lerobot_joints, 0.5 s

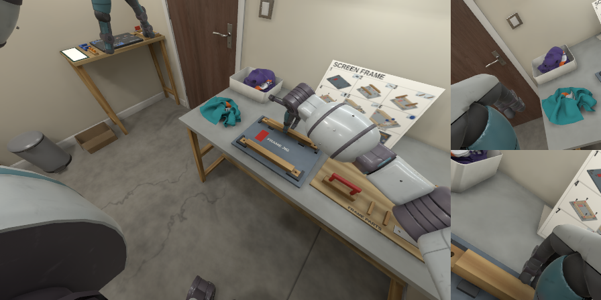R joints 88 18 -70 83 29 -86 73, 851 22 52, -4 1 -100, 97 -25 -4, 24, tips 21 36 153, 29 80 154, 6 81 154. L joints 36 80 28 119 82 -95 24, 541 517 446, 0 0 -100, -100 0 0, 119, tips 21 13 152, 30 -130 154, 6 -130 154. Torso joints 451. Base. Camera 198 34 600, 55 29 -78, 46 -89 0
{"right_j1.pos": 88.5, "right_j2.pos": 18.4, "right_j3.pos": -70.4, "right_j4.pos": 83.2, "right_j5.pos": 29.4, "right_j6.pos": -85.7, "right_j7.pos": 72.9, "right_grip.pos": 21, "right_thumb_x.pos": 21.2, "right_thumb_y.pos": 36.0, "right_thumb_z.pos": 152.9, "right_index_x.pos": 29.5, "right_index_y.pos": 80.4, "right_index_z.pos": 154.3, "right_middle_x.pos": 5.7, "right_middle_y.pos": 81.4, "right_middle_z.pos": 153.8, "left_j1.pos": 36.5, "left_j2.pos": 79.6, "left_j3.pos": 27.6, "left_j4.pos": 119.2, "left_j5.pos": 82.1, "left_j6.pos": -95.0, "left_j7.pos": 24.1, "left_grip.pos": 100, "left_thumb_x.pos": 21.4, "left_thumb_y.pos": 13.5, "left_thumb_z.pos": 151.9, "left_index_x.pos": 29.9, "left_index_y.pos": -129.6, "left_index_z.pos": 153.6, "left_middle_x.pos": 5.7, "left_middle_y.pos": -130.1, "left_middle_z.pos": 154.5, "t1.pos": 450.6, "forward.pos": 0.0, "left.pos": 0.0, "turn_left.pos": 0.0}

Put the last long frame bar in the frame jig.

{"right_j1.pos": 87.9, "right_j2.pos": 18.7, "right_j3.pos": -71.3, "right_j4.pos": 84.3, "right_j5.pos": 26.9, "right_j6.pos": -85.3, "right_j7.pos": 74.3, "right_grip.pos": 8, "right_thumb_x.pos": 23.2, "right_thumb_y.pos": 54.7, "right_thumb_z.pos": 147.8, "right_index_x.pos": 29.3, "right_index_y.pos": 67.3, "right_index_z.pos": 150.5, "right_middle_x.pos": 5.9, "right_middle_y.pos": 74.9, "right_middle_z.pos": 151.6, "left_j1.pos": 36.5, "left_j2.pos": 79.6, "left_j3.pos": 27.6, "left_j4.pos": 119.2, "left_j5.pos": 82.1, "left_j6.pos": -95.0, "left_j7.pos": 24.1, "left_grip.pos": 100, "left_thumb_x.pos": 21.4, "left_thumb_y.pos": 13.5, "left_thumb_z.pos": 151.9, "left_index_x.pos": 29.9, "left_index_y.pos": -129.6, "left_index_z.pos": 153.6, "left_middle_x.pos": 5.7, "left_middle_y.pos": -130.1, "left_middle_z.pos": 154.5, "t1.pos": 450.6, "forward.pos": 0.0, "left.pos": -0.2, "turn_left.pos": 0.0}
